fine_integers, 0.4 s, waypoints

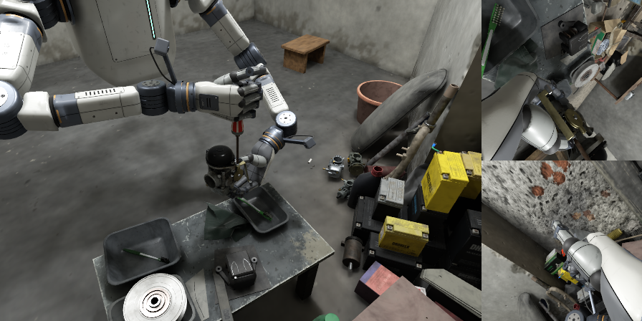R 417 149 623, -9 99 -4, 100 9 2, 0, tips 66 95 80, 22 43 71, 5 42 72, -11 38 70, -29 45 74. L 433 64 403, 8 -96 26, -23 24 95, 51, tips 12 -12 124, 23 -69 125, 6 -86 126, -17 -84 122, -26 -74 109. Camera 901 -217 916, -64 42 -64, 56 83 -2
41741,14934,62266,-11592,-12966,-11357,0,6622,9457,7970,2175,4295,7129,463,4185,7227,-1140,3801,7030,-2892,4541,7363,43271,6350,40303,13099,-788,2500,5073,1190,-1182,12425,2283,-6915,12482,551,-8594,12563,-1693,-8357,12159,-2611,-7395,10888

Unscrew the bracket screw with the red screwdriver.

38507,13332,61824,-7956,-14788,-7496,0,6423,9559,7986,2195,4429,6771,508,4378,6888,-1142,3890,6727,-2897,4529,7254,42889,6269,40445,12859,-2270,493,3611,1476,-4060,11918,2025,-5549,12107,531,-7109,12282,-905,-7585,12042,-3499,-7316,10924
